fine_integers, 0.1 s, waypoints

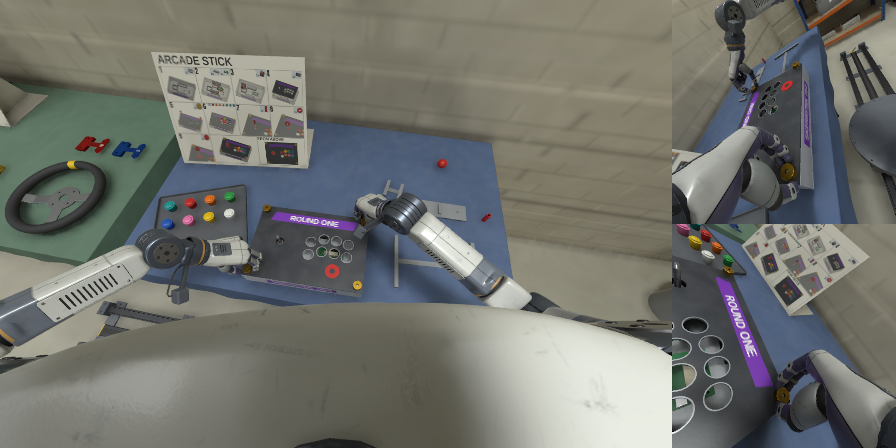R 464 -106 75, 0 1 -100, 91 43 0, 15, tips 11 34 123, 25 60 125, 6 66 126, -10 42 56, -22 42 51. L 336 235 76, 0 0 -100, -28 96 0, 27, tips 16 -26 125, 23 -68 126, 7 -68 126, -10 -41 66, -21 -39 60. Base. Head -3 62. Camera 114 -2 728, 47 -2 -88, -5 -100 0
46383,-10623,7491,-16819,-26490,-87,1450,1079,3372,12343,2467,6037,12533,612,6608,12571,-1024,4182,5618,-2174,4171,5128,33589,23527,7603,-4499,31058,-37,2710,1559,-2550,12486,2342,-6761,12559,666,-6759,12563,-1002,-4053,6607,-2102,-3888,5976,0,0,0,-504,10805

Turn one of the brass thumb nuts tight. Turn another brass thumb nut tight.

46505,-10903,7518,-17871,-25840,15,63,2314,6157,11146,2150,4762,11992,535,4920,11805,-1003,4167,5644,-2111,4097,5188,33559,23502,7543,-4683,31093,-3,2726,1531,-2558,12484,2367,-6826,12578,666,-6772,12611,-1006,-4060,6603,-2071,-3881,5982,11,20,3,-556,10794
